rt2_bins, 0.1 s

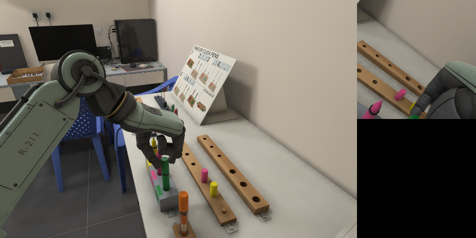R 369 390 135, 7 3 -100, 92 39 8, 7, tips 20 37 148, 21 72 150, 8 54 76, -14 51 68. Camera 435 -18 450, -7 89 -45, 100 7 -2

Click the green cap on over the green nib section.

0 128 128 128 128 128 128 238 128 127 128 128 129 128 128 128 128 128 128 128
